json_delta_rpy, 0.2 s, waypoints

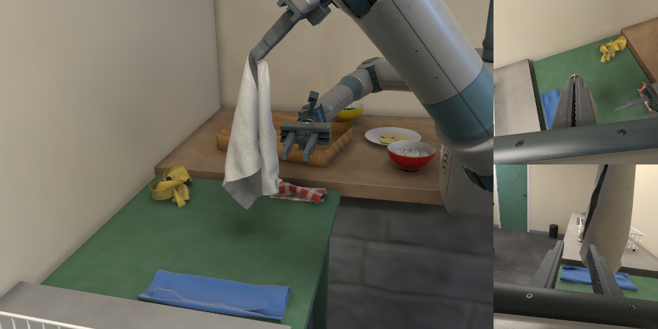R 460 -37 237, -1 100 -3, 100 1 0, 40. L 506 86 504, 69 -14 -71, -21 -98 0, 2. Base. Camera 241 1066 694, 27 -88 -39, -96 -28 -4

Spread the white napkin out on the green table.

{"right": {"position": {"x": 0.2, "y": 0.9, "z": -0.7}}, "left": {"position": {"x": -0.6, "y": 0.2, "z": -0.4}, "rotation": {"roll": 0.1, "pitch": 0.0, "yaw": 5.5}, "grip": 0.00}, "base": {"forward": 0.1, "left": -0.2, "turn_left": 0.0}}
